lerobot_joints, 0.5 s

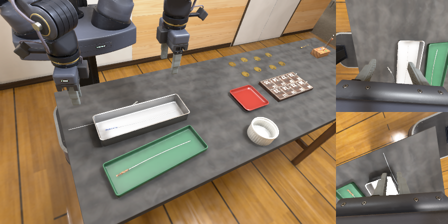R joints -8 43 13 95 -35 55 -32, 482 -86 115, -1 0 -100, -96 28 0, 22. L joints 4 29 12 98 -30 59 -71, 476 205 165, 1 0 -100, 100 -8 1, 74. Torso joints 525. Camera 952 -94 551, -55 38 -74, 45 88 12
{"right_j1.pos": -7.9, "right_j2.pos": 43.4, "right_j3.pos": 13.3, "right_j4.pos": 94.6, "right_j5.pos": -35.1, "right_j6.pos": 55.4, "right_j7.pos": -31.9, "right_grip.pos": 20, "left_j1.pos": 3.8, "left_j2.pos": 29.3, "left_j3.pos": 11.8, "left_j4.pos": 98.1, "left_j5.pos": -30.5, "left_j6.pos": 58.7, "left_j7.pos": -70.6, "left_grip.pos": 67, "t1.pos": 524.8}

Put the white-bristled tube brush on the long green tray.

{"right_j1.pos": -6.2, "right_j2.pos": 50.3, "right_j3.pos": 14.4, "right_j4.pos": 91.9, "right_j5.pos": -40.2, "right_j6.pos": 52.0, "right_j7.pos": -43.9, "right_grip.pos": 20, "left_j1.pos": 8.0, "left_j2.pos": 22.2, "left_j3.pos": 12.1, "left_j4.pos": 100.9, "left_j5.pos": -28.1, "left_j6.pos": 61.5, "left_j7.pos": -76.8, "left_grip.pos": 73, "t1.pos": 524.8}
